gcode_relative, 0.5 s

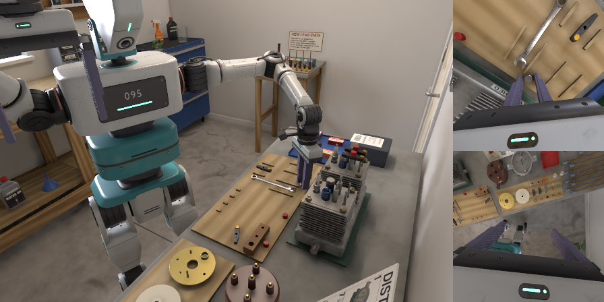R 420 -200 461, 0 0 -100, 0 -100 0, 128. L 381 462 22, 0 0 -100, -93 36 0, 31. Base. Camera 953 -205 652, -73 46 -50, 55 83 -5

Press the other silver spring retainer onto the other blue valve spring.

T2 G91 G1 X0.0 Y0.0 Z0.0 A0.0 B0.0 C0.0 S0.1
